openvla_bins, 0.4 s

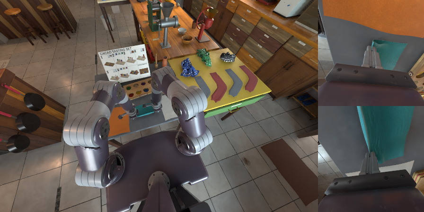R -25 44 919, -3 40 92, -30 -88 37, 2. L -202 94 893, -3 40 92, -30 -88 37, 2. Base. Camera 845, 0 -49 -87

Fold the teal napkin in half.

128 128 129 128 128 128 46 128 128 128 128 128 128 46 128 128 128
